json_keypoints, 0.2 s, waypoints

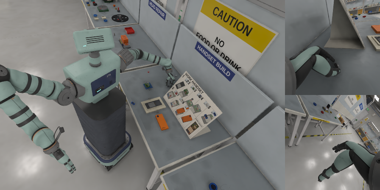R 307 -411 209, 0 0 -100, 100 0 0, 81, tips 13 -10 103, 18 89 104, 3 90 105. L 252 580 19, 10 -56 -82, -98 -19 1, 15, tips 13 -20 104, 13 -59 105, 5 -37 62. Base. Camera 706 -397 1041, -40 52 -75, 74 67 8
{"right": {"points": [307.6, -411.2, 328.9, 257.0, -411.1, 209.0, 357.6, -411.0, 208.8], "thumb": [12.6, -10.3, 103.3], "index": [17.8, 89.0, 104.3], "middle": [3.4, 89.6, 105.3]}, "left": {"points": [239.7, 647.6, 117.3, 234.5, 576.9, 18.9, 269.1, 583.5, 18.6], "thumb": [12.8, -19.9, 104.2], "index": [12.8, -58.7, 105.3], "middle": [5.0, -36.8, 62.0]}, "base": [0.0, 0.0, 0.000]}

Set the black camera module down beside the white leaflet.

{"right": {"points": [307.5, -411.4, 329.0, 257.0, -411.4, 209.1, 357.6, -411.3, 208.9]}, "left": {"points": [243.1, 625.6, 133.9, 234.1, 575.6, 23.7, 268.5, 582.2, 23.6], "thumb": [12.8, -20.1, 104.2], "index": [12.7, -58.3, 105.3], "middle": [4.9, -36.9, 62.2]}, "base": [0.1, 0.1, 0.000]}
